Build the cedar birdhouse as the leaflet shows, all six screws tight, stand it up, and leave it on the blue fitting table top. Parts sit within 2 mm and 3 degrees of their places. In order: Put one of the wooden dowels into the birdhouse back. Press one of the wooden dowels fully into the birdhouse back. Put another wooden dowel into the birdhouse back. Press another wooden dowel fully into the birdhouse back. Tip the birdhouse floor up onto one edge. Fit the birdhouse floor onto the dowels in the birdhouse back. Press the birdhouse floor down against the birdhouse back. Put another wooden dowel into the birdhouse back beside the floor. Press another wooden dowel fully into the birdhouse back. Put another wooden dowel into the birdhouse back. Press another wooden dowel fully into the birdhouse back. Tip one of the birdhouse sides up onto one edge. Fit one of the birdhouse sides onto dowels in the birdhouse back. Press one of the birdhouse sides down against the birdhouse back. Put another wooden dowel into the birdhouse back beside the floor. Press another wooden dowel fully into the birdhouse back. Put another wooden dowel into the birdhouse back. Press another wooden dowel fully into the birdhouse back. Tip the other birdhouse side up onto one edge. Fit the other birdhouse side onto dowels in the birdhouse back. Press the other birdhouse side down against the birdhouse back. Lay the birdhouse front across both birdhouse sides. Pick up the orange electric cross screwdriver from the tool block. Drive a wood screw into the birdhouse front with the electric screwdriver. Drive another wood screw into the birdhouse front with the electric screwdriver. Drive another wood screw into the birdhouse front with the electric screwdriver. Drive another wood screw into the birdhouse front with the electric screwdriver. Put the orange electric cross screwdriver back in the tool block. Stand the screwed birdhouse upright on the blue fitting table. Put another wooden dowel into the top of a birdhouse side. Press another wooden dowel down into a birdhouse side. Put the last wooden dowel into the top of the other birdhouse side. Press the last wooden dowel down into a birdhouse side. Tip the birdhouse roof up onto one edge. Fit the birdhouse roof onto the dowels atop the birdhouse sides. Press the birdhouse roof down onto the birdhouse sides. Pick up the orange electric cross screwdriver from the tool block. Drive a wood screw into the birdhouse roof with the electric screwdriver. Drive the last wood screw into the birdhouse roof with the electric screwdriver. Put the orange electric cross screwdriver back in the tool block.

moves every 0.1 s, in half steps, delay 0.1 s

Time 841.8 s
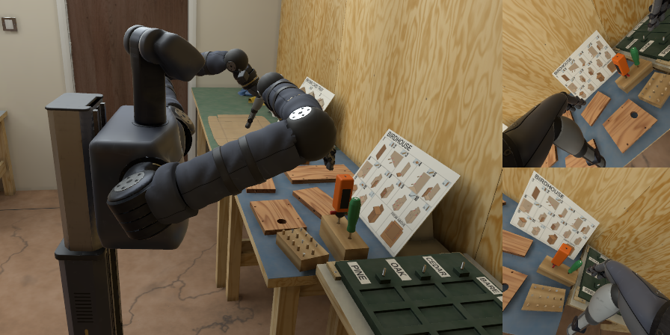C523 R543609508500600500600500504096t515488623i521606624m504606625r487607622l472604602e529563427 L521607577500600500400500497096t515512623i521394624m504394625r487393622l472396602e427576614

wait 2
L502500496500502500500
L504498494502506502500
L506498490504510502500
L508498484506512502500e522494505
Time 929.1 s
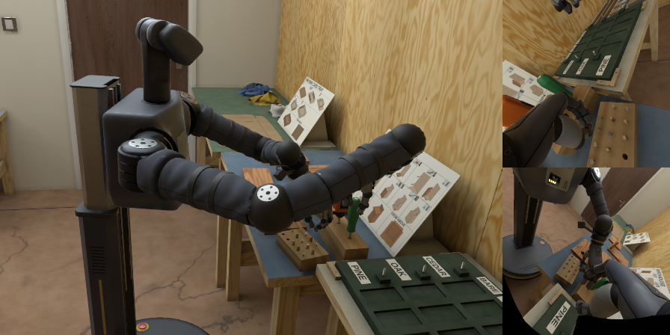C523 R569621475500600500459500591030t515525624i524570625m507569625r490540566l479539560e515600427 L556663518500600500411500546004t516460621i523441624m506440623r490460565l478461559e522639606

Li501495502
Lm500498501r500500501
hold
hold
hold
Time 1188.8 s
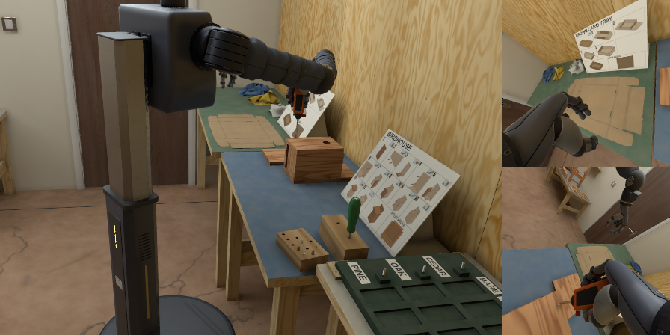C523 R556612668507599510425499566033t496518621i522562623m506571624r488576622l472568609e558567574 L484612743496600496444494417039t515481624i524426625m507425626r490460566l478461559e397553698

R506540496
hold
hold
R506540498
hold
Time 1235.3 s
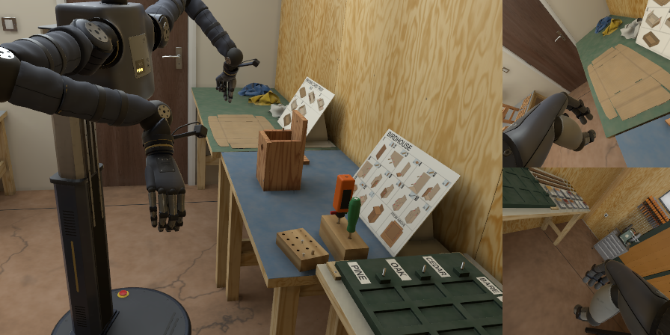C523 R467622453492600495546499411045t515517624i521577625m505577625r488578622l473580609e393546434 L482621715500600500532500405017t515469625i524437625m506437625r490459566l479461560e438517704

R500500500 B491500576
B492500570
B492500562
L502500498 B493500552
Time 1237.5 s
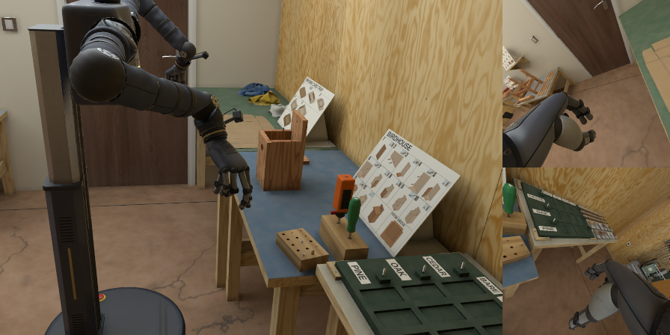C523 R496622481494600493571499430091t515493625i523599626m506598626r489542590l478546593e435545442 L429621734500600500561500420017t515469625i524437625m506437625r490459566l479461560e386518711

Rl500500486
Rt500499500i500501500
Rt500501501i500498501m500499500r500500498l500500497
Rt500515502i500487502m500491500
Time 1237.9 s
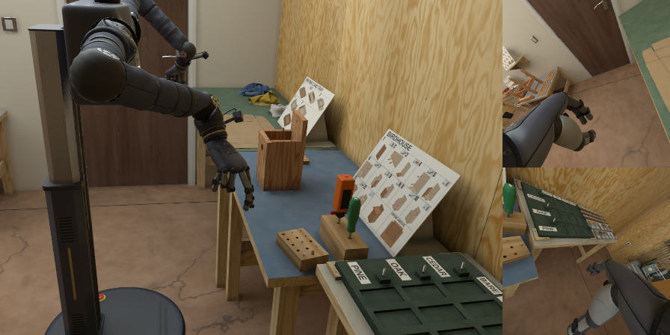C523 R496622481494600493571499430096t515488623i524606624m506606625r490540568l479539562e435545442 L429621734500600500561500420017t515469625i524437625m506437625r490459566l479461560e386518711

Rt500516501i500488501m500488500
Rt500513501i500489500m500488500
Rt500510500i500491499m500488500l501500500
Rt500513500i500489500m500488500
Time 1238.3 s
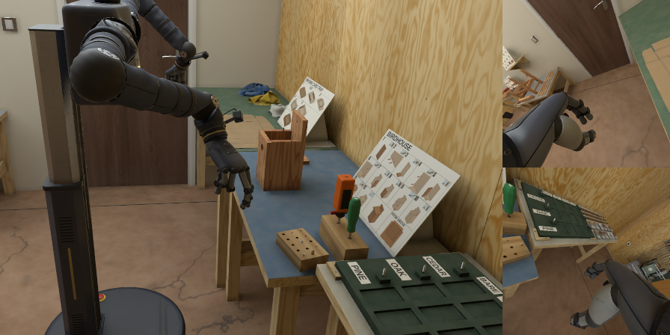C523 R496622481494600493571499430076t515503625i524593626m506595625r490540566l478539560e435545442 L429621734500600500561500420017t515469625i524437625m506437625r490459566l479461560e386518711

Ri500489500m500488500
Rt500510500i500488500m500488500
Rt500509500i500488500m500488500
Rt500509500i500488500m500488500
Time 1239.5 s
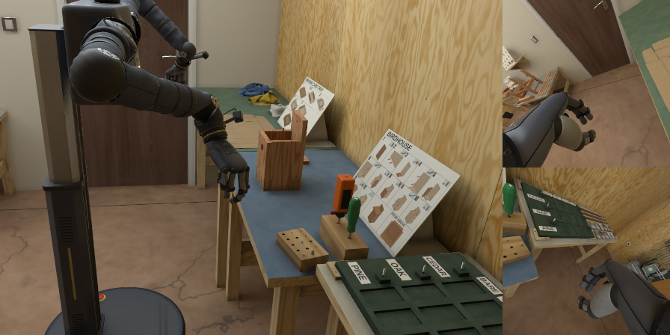C523 R496622481494600493571499430011t516535623i523560624m506561624r490540565l479539559e435545442 L429621734500600500561500420017t515469625i524437625m506437625r490459566l479461560e386518711

Ri501503501
Rr500500502
hold
hold
R510508504
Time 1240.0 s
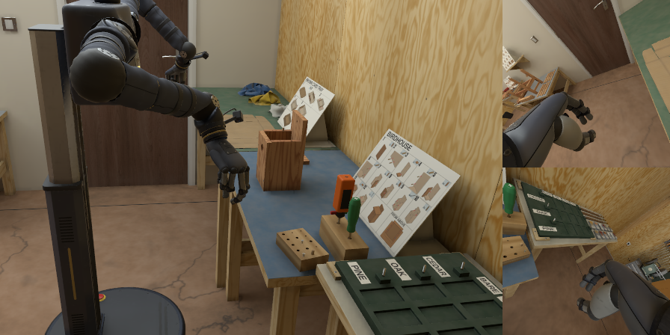C523 R496622481494600493571499430019t515530624i524563625m506564625r490540566l479539560e435545442 L429621734500600500561500420017t515469625i524437625m506437625r490459566l479461560e386518711

R528520509500504500500
R548534515502506498500
R566548520502508498500
R575556524502508498500
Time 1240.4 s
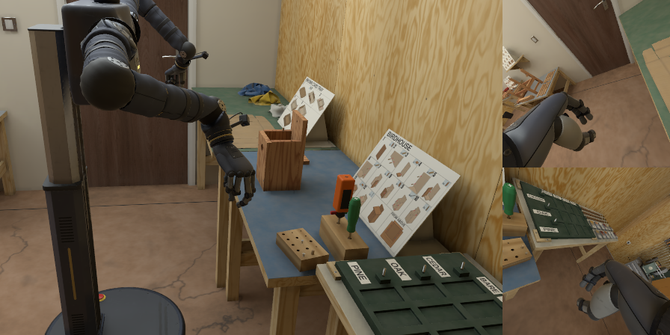C523 R501626483494600494570499428019t515530624i524563625m506564625r490540566l479539560e440551443 L429621734500600500561500420017t515469625i524437625m506437625r490459566l479461560e386518711

R577556526502508496500
R577554526502508496500
R577556526502510496500
R577556526502510496500
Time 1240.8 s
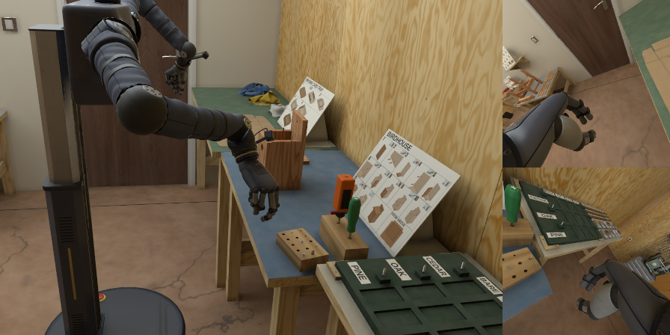C523 R517638488495600496565500424019t515530624i524563625m506564625r490540566l479539560e453564451 L429621734500600500560500420017t515469625i524437625m506437625r490459566l479461560e386518711

R577556526502510496500e555546553
R579556524502508496500
R579556524502508494500
R575556526502508494500
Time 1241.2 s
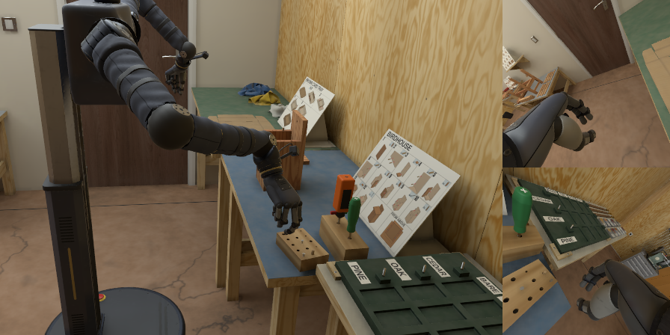C523 R534650494497600498560500420019t515530624i524563625m506564625r490540566l479539560e465575462 L429621734500600500560500420017t515469625i524437625m506437625r490459566l479461560e386518711

R575554526502508496500
R568546522502508496500
R554536515502506496500
R532522509500504498500
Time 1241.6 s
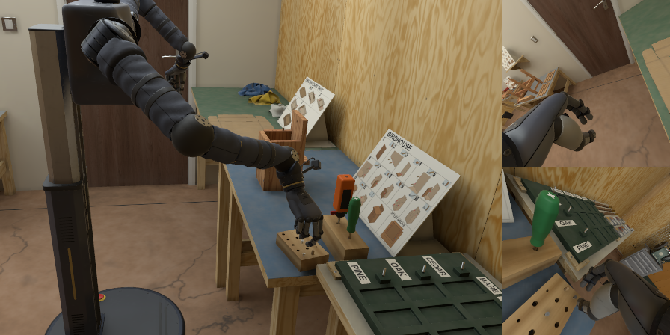C523 R550662500499600500555500416019t515530624i524563625m506564625r490540566l479539560e474584477 L429621735500600500561500420017t515469625i524437625m506437625r490459566l479461560e386518711

R514508502
hold
R500498498500500498500
hold
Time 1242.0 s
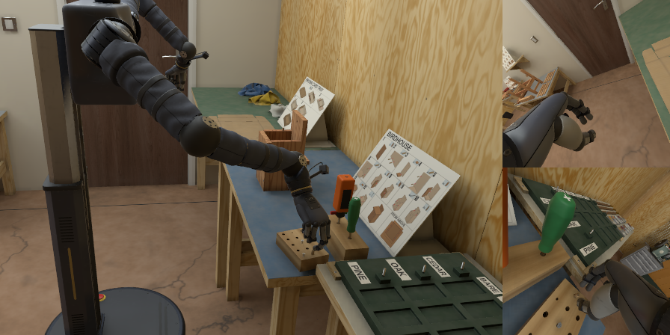C523 R554665501499600500553500415019t515530624i524563625m506564625r490540566l479539560e477586483 L429621735500600500561500420017t515469625i524437625m506437625r490459566l479461560e386518711

hold
hold
R500508502
R500516502
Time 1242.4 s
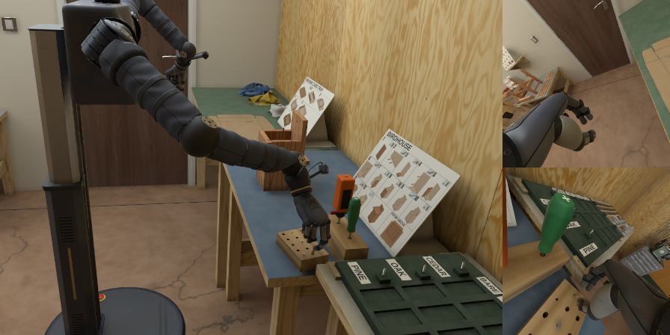C523 R554665501500600500553500415019t515530624i524563625m506564625r490540566l479539560e476586482 L429621735500600500561500420017t515469625i524437625m506437625r490459566l479461560e386518711

R498522502
R500522502e504504510
R500522502
R500516502
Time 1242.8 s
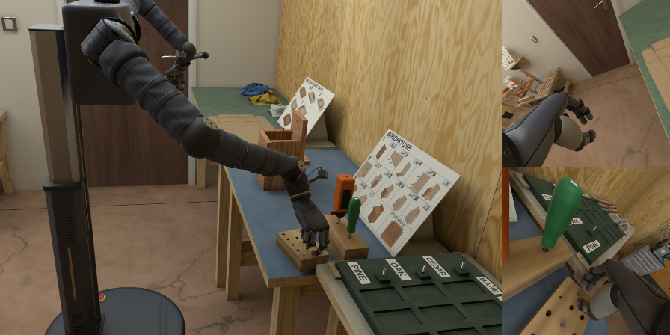C523 R554669501500600500553500415019t515530624i524563625m506564625r490540566l479539560e477587484 L429621734500600500561500420017t515469625i524437625m506437625r490459566l479461560e386518711

R498510500
hold
hold
Rt500503500i500497500m500496500
Rt500504500i500496500
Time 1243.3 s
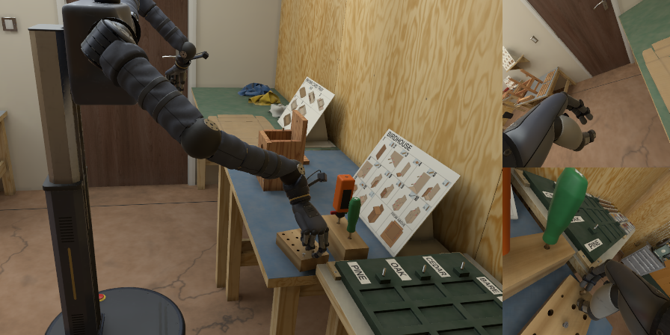C523 R554671501500600500553500415019t515530624i524563625m506564625r490540566l479539560e477588486 L429621734500600500561500420017t515469625i524437625m506437625r490459566l479461560e386518711

Ri500496500m500495500
Rt500503500i500495500m500495500
Rt500503500i500495500m500495500
Rt500503500i500495500m500495500
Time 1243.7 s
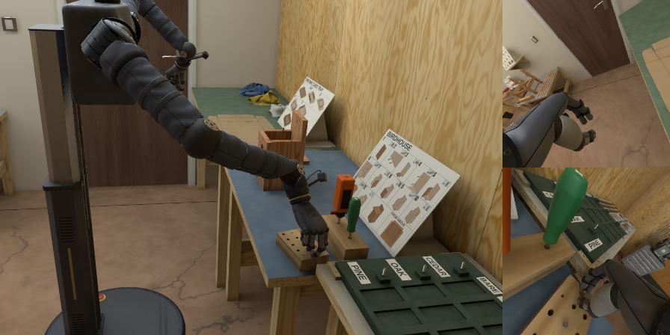C523 R554671501500600500553500415010t515534624i524559625m506559625r490540566l479539560e477588486 L429621735500600500561500420017t515469625i524437625m506437625r490459566l479461560e386518711

Rt500503500i500495500m500495500
Rt500503500i500495500m500495500
Rt500504500
Rt500501500i499499500m500499500
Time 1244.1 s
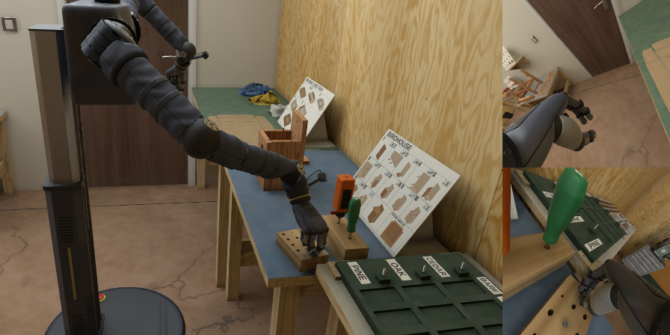C523 R554671501500600500553500415001t515537624i524553626m506553626r490540566l479539560e477588485 L429621735500600500561500420017t515469625i524437625m506437625r490459566l479461560e386518711

Rt500502499i499499499m500499499r500500498l500500499
R500494500t500503499i499497499m500497499l500500498
R500486500r500500497
R502476500r500501498l501500498
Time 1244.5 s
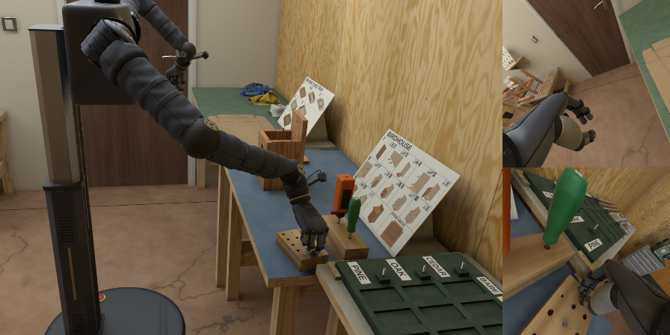C523 R554671501500600500553500415000t515537624i524552626m507552625r490540565l478539559e477588485 L429621735500600500561500420017t515469625i524437625m506437625r490459566l479461560e386518711

R500470500
R500462500
R500456500
R500450498
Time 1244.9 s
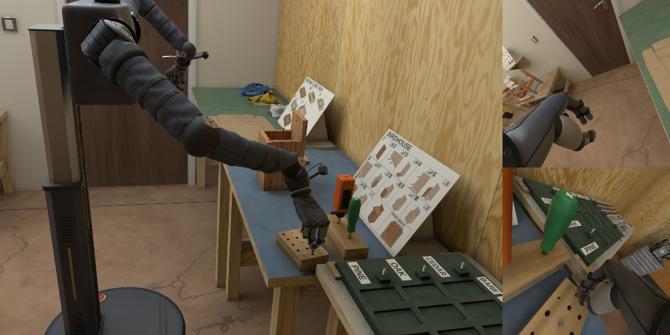C523 R554664501500600500553500415000t515537624i524551626m507551626r490541563l479540557e477586482 L429621735500600500561500420017t515469625i524437625m506437625r490459566l479461560e386518711

R498448500
R500446500e502474480
R500446500e504472482
R500448498
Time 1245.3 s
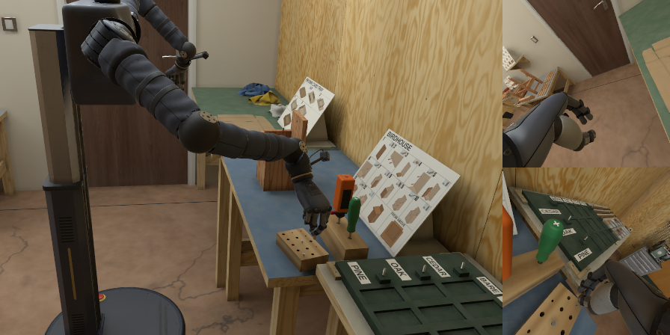C523 R554653501500600500553500415000t515537624i524551626m507551626r490541563l479540557e477581478 L429621734500600500561500420017t515469625i524437625m506437625r490459566l479461560e386519711

R500448500
R500448500
R500446500
R500448500
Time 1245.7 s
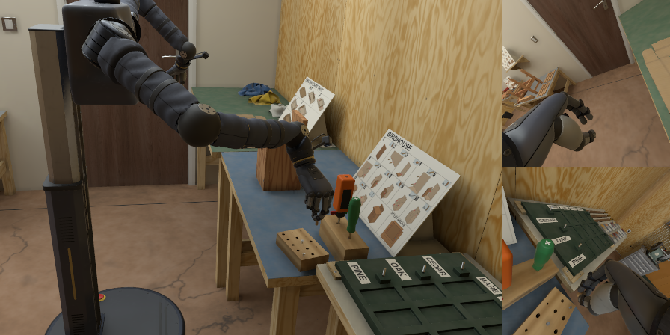C523 R554642501500600500553500415000t515537624i524551626m507551626r490541563l479540557e477577475 L429621734500600500561500420017t515469625i524437625m506437625r490459566l479461560e386518711

R500450500
R500458500
R500470500
R500484500
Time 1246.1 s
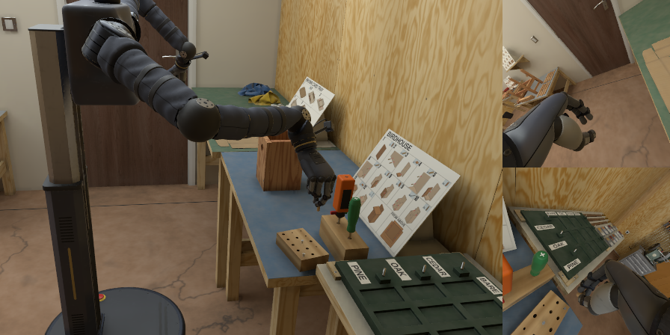C523 R554632501500600500554500416000t515537624i524551626m507551626r490541563l479540557e477573473 L429621735500600500561500420017t515469625i524437625m506437625r490459566l479461560e386518711

R500494500
hold
hold
B500500501
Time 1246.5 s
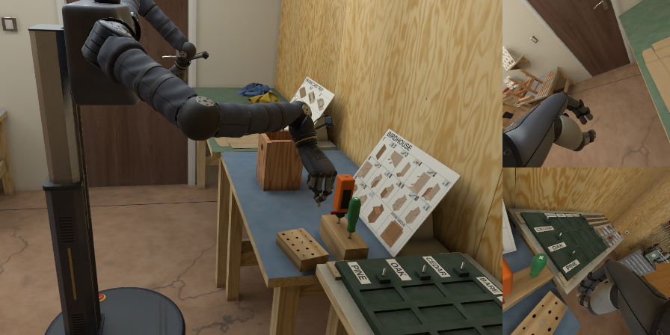C523 R554630501500600500553500415000t515537624i524551626m507551626r490541563l479540557e477572473 L429621734500600500561500420017t515469625i524437625m506437625r490459566l479461560e386518711

B499500508
B497500521
R500500502 B494500536
R498498504 L494500502 B492500550
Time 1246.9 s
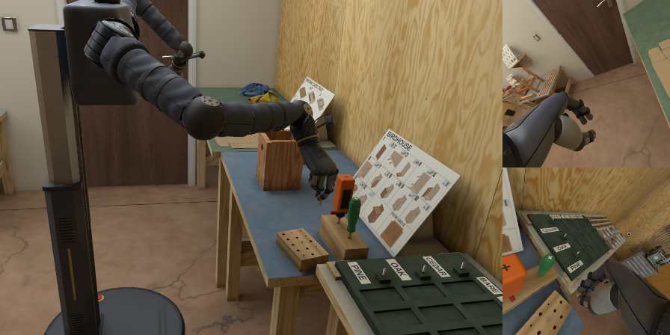C523 R556630507500600500557500418000t515537624i524551626m507551626r490541563l479540557e479572475 L423621735500600500563500423017t515469625i524437625m506437625r490459566l479461560e382519710

B490499561
R498496504 L494500502 B489499569
B488499573
R500500500 B488499575
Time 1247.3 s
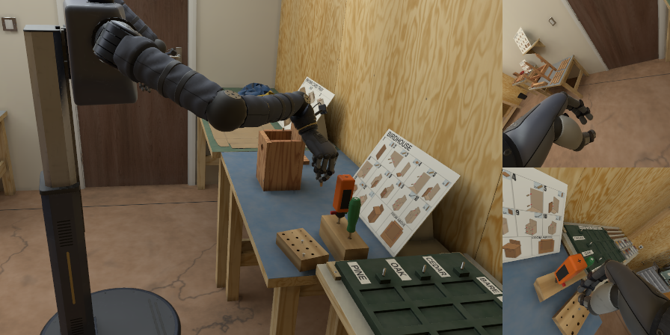C523 R561630538500600500571500429000t515537624i524551626m507551626r490541563l479540557e491572490 L388621738500600500576500436017t515469625i524437625m506437625r490459566l479461560e355518706

B488499574
B489499569
B490499561
B491500550
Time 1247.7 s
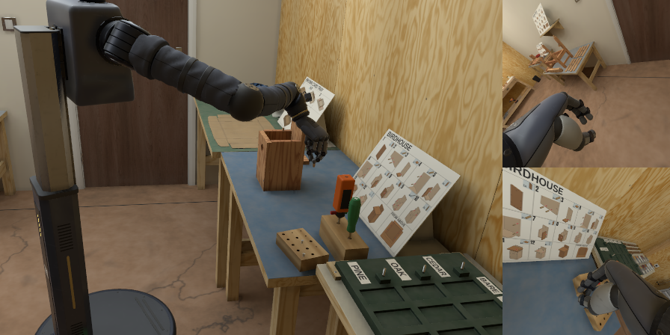C523 R560630574500600500584500445000t515537624i524551626m507551626r490541563l479540557e502572513 L349621733500600500588500453017t515469625i524437625m506437625r490459566l479461560e323518694

B493500537
R502502496 L504498498 B496500522
R504502494 L506498500
R504502494 L508500502
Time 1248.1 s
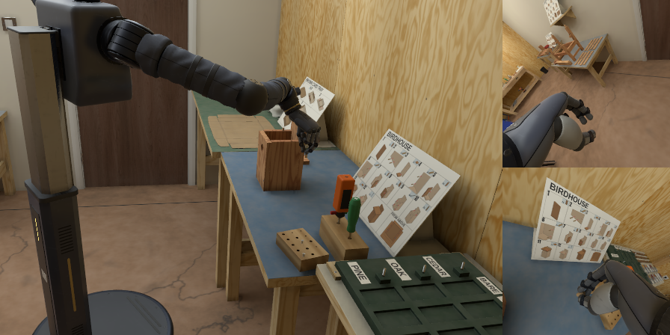C523 R557630589500600500589500454000t515537624i524551626m507551626r490541563l479540557e505572526 L331621727500600500592500462017t515469625i524437625m506437625r490459566l479461560e307518685

hold
L500500500
hold
hold
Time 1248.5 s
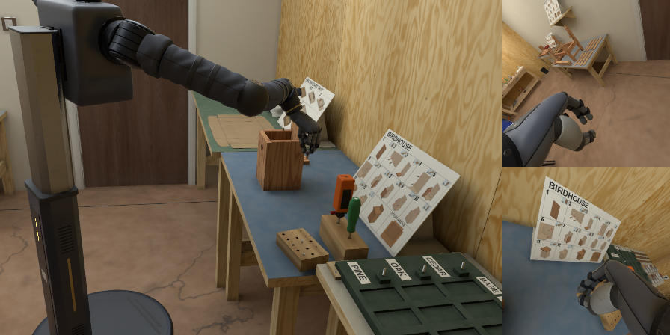C523 R558630588500600500589500454000t515537624i524551626m507551626r490541563l479540557e505572525 L333621728500600500592500461017t515469625i524437625m506437625r490459566l479461560e307519685

hold
hold
R496498518500508500500
R491492540500516500500
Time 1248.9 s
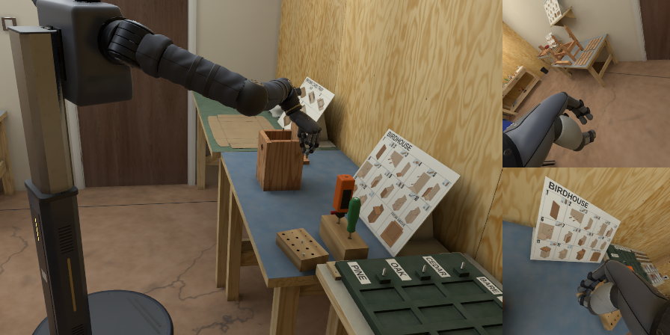C523 R557630588500600500588500453000t515537624i524551626m507551626r490541563l479540557e505572525 L333621728500600500592500461017t515469625i524437625m506437625r490459566l479461560e307519685

R485488562500526500500
R480486576500532500500
R478484584500534500500
R480484584500534500500
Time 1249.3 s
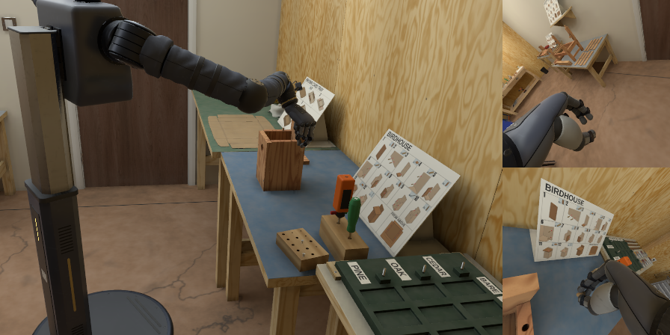C523 R554627602500600500577500437000t515537624i524551626m507551626r490541563l479540557e506575539 L333621728500600500592500461017t515469625i524437625m506437625r490459566l479461560e307519685

R480484584500536500500
R480486580498534500500
R482486566498528500500
R487490550500520498500
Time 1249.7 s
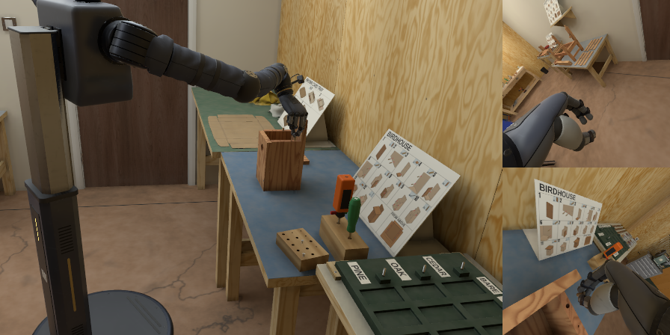C523 R550624619499600500559500419000t515537624i524551626m507551626r490541563l479540557e502574564 L333621728500600500592500461017t515469625i524437625m506437625r490459566l479461560e307518685

R493494526502512498500
hold
R502500496500500500500
R500500498
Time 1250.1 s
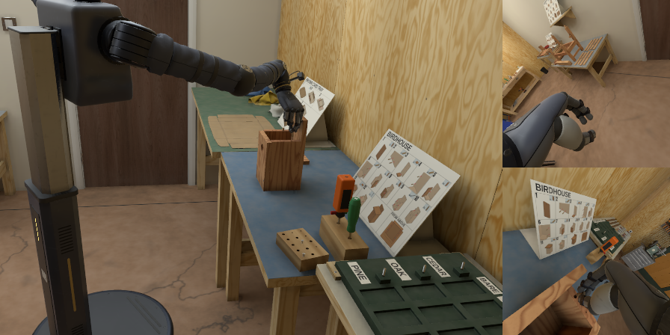C523 R548623624500600500553500415000t515537624i524551626m507551626r490541563l479540557e498572574 L333621728500600500592500461017t515469625i524437625m506437625r490459566l479461560e307519685

hold
hold
hold
hold
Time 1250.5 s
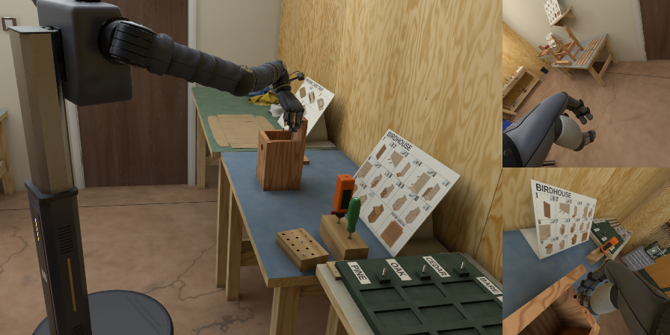C523 R548623624500600500553500415000t515537624i524551626m507551626r490541563l479540557e498572574 L333621728500600500592500461017t515469625i524437625m506437625r490459566l479461560e307519685

hold
hold
hold
R502500498
hold
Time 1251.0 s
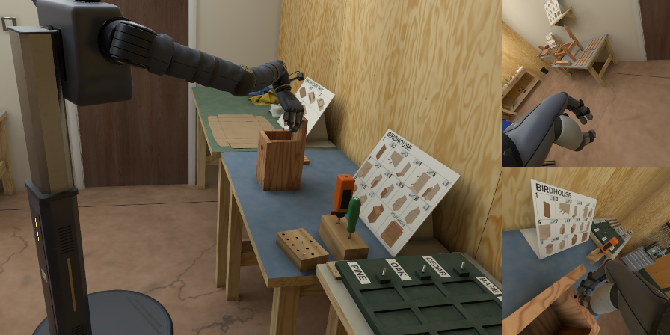C523 R548623624500600500553500415000t515537624i524551626m507551626r490541563l479540557e498572574 L333621728500600500592500461017t515469625i524437625m506437625r490459566l479461560e307519685

hold
hold
R498506498
R498512498e502500498
R498514498
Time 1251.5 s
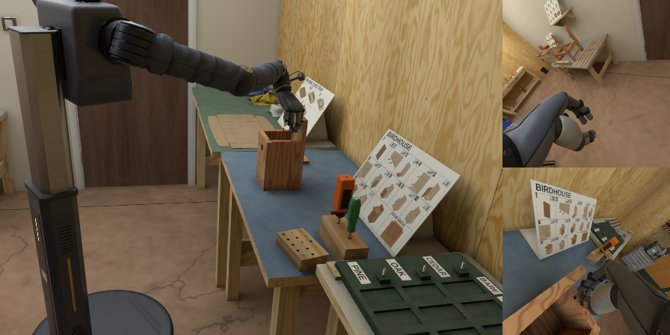C523 R548623624500600500553500415000t515537624i524551626m507551626r490541563l479540557e498572573 L333621728500600500592500461017t515469625i524437625m506437625r490459566l479461560e307519685

R498512500
R498512500
R500510500
R500508500
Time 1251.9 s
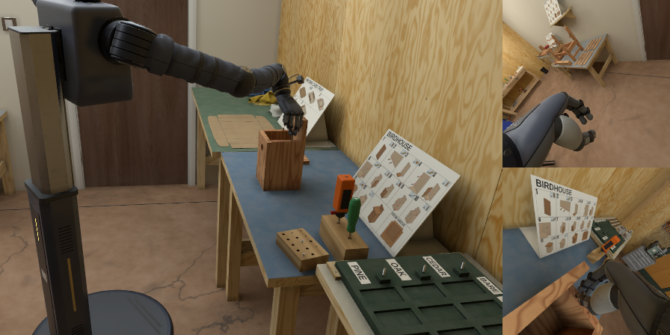C523 R548626623500600500553500415000t515537624i524551626m507551626r490541563l479540557e498572573 L333621728500600500592500461017t515469625i524437625m506437625r490459566l479461560e307519685

R500508500
hold
hold
hold
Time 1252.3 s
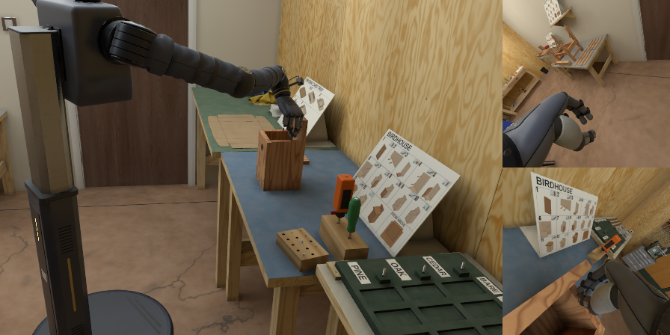C523 R548628623500600500553500415000t515537624i524551626m507551626r490541563l479540557e498573574 L333621728500600500592500461017t515469625i524437625m506437625r490459566l479461560e307519685

Ri500499499m500500499
R500502500t500499500i500504500m500505500r500500501l500500501
Rt500495500i500510500m500510500r500500502l500500502
Rt500494500i501511500m500511500
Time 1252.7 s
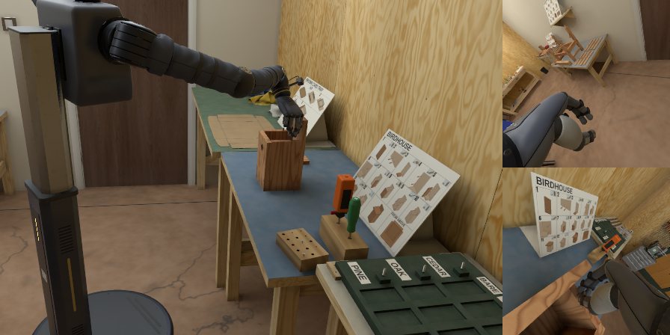C523 R548628624500600500553500415000t515537624i524552625m507552625r490541563l479540557e498573574 L333621728500600500592500461017t515469625i524437625m506437625r490459566l479461560e307519685

Ri500508500m500508500r500500502l500500502
hold
hold
hold
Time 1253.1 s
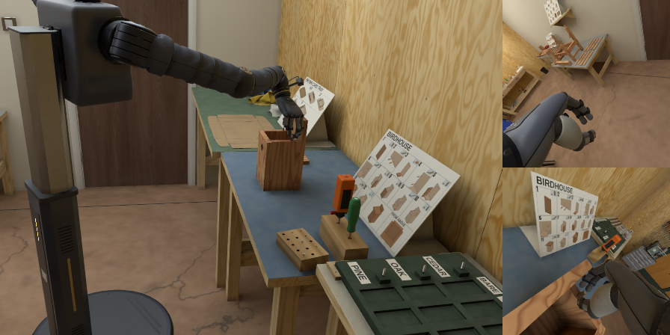C523 R548628624500600500553500415017t515531624i524563625m507563625r490541566l479539560e498573574 L333621728500600500592500461017t515469625i524437625m506437625r490459566l479461560e307519685

R500488498
R500470498
R506466492
R512482480
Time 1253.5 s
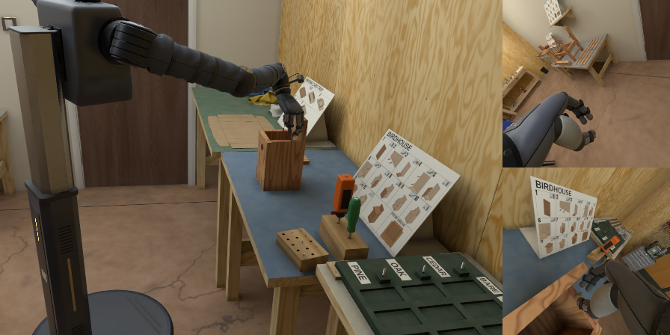C523 R548624623500600500553500415017t515531624i524563625m507563625r490541566l479539560e498572573 L333621728500600500592500461017t515469625i524437625m506437625r490459566l479461560e307519685

R515502476
R508518486
R502526496
R500530502
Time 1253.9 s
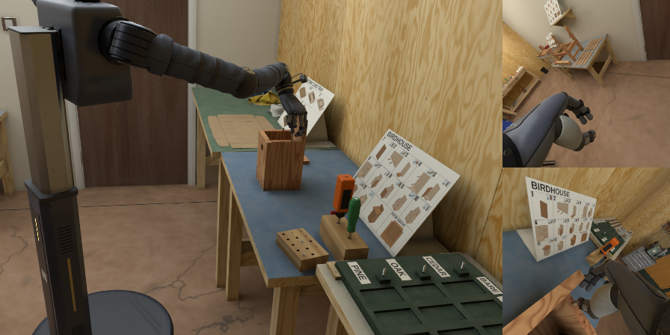C523 R550625620500600500553500415017t514531624i524563625m507563625r490541566l479539560e500572570 L333621727500600500592500461017t515469625i524437625m506437625r490459566l479461560e307519685

R498538502
R500546502t501498501
R502554500
R504558498t501494502
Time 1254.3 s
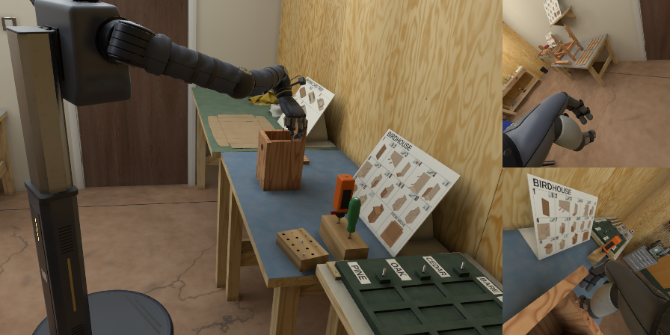C523 R550627621501600501553501415012t514536623i524563625m507563625r490541566l479539560e499573571 L332621727501600500592500461017t515469625i524437625m506437625r490459566l479461560e307519685

R504558498t502492503
R504556496t503490503
Rt503488504
Rt503486504
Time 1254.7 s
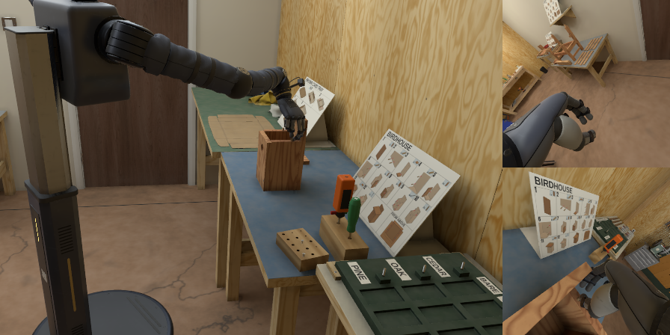C523 R549629622501600502554501416010t514538621i524563625m507563625r490541566l479539560e498574573 L331621727501600500592499461017t515469625i524437625m506437625r490459566l479461560e307519685

Rt504484505
Rt504483505
Rt505482505
R504542494t505481505
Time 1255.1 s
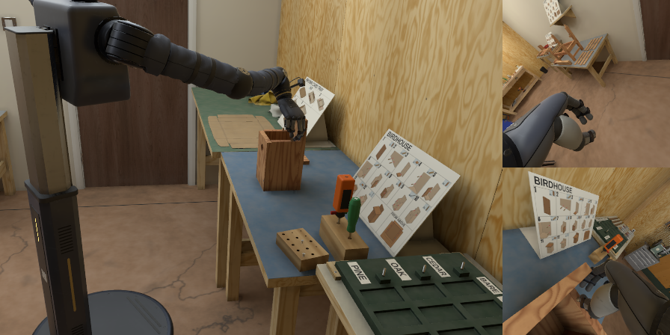C523 R550629621501600502553501416011t514537622i524563625m507563625r490541566l479539560e498574572 L331621727501600500592499461017t515469625i524437625m506437625r490459566l479461560e307519685

R504528494t505480505
R506508496t505480505
R504486498e508486494
R500466500t503489502
